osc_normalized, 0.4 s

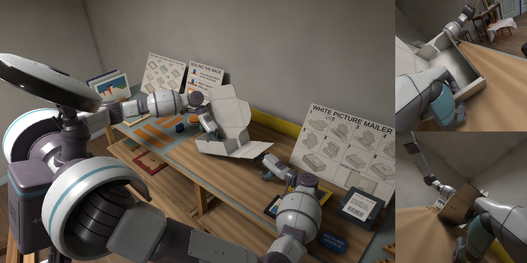R 756 -131 53, 9 77 -63, 7 63 77, 24, tips 24 27 133, 25 89 135, 8 54 93. L 774 191 20, 0 -4 -100, 8 100 -4, 2, tips 24 -41 134, 28 -69 132, 8 -57 78. Base. Camera -41 -705 938, 52 64 -57, 73 -68 -9

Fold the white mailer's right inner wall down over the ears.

[0.011, 0.140, 0.028, 0.032, -0.004, 0.034, 0.58, 0.000, 0.000, 0.000, 0.000, 0.000, 0.000, 0.000, 0.000, 0.000, -0.004, -0.014, 0.000, 0.235, -0.017, 0.003, 1.00, 0.000, 0.000, 0.000, 0.000, 0.000, 0.000, 0.000, 0.000, 0.000, 0.000, 0.000, 0.000]
